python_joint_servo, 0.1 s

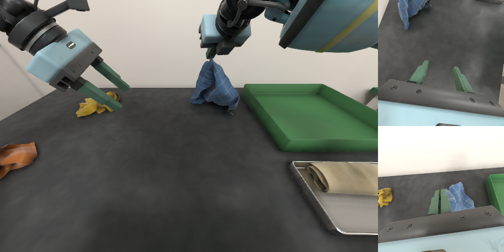R joints 154 23 -91 83 -107 69 55, 706 -69 228, 76 16 -63, 20 -98 -1, 2. L joints 145 51 -76 105 -65 80 -30, 522 161 181, 18 -52 -84, -98 -6 -18, 59. Torso joints 215. Base. Head 0 41. Camera 256 0 320, 75 0 -66, 0 -100 0
right.servo_j([2.688, 0.401, -1.593, 1.453, -1.867, 1.203, 0.952])
right.gripper.move(0.002)
left.servo_j([2.534, 0.894, -1.321, 1.837, -1.135, 1.404, -0.518])
left.gripper.move(0.059)
torso.move(0.215)
base.move(0.000, 0.000, 0.000)
head.move(-0.001, 0.722)

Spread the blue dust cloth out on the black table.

right.servo_j([2.688, 0.440, -1.525, 1.499, -1.900, 1.193, 0.918])
right.gripper.move(0.006)
left.servo_j([2.512, 0.962, -1.312, 1.883, -1.116, 1.281, -0.545])
torso.move(0.217)
